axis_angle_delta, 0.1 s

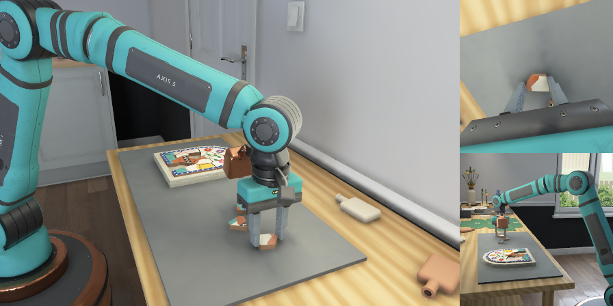R 305 -757 808, 0 0 -100, -91 42 0, 44. Camera -158 -1074 1204, 69 62 -38, 67 -75 0

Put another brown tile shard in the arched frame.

position: 0.0 0.1 1.1; rotation: 1.00 0.02 -0.02 0.1; gripper: 4.0
